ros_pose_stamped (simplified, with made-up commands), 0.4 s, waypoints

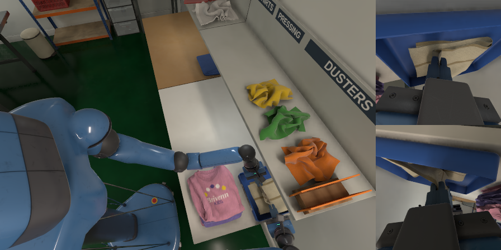R 723 -113 71, 26 74 -62, -92 -1 -40, 3. L 717 14 51, 33 -47 -82, 93 1 37, 5. Base. Camera 345 -132 1002, 8 51 -86, 98 -20 -3
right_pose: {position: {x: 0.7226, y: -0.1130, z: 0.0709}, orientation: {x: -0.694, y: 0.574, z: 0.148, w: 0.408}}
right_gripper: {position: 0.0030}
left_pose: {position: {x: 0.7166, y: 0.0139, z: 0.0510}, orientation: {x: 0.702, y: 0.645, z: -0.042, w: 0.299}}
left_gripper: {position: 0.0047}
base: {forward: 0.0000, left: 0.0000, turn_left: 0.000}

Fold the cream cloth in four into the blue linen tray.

right_pose: {position: {x: 0.7119, y: -0.1157, z: 0.0641}, orientation: {x: -0.695, y: 0.583, z: 0.149, w: 0.394}}
right_gripper: {position: 0.0053}
left_pose: {position: {x: 0.7050, y: 0.0110, z: 0.0411}, orientation: {x: 0.702, y: 0.650, z: -0.046, w: 0.288}}
left_gripper: {position: 0.0032}
base: {forward: 0.0001, left: 0.0001, turn_left: 0.000}
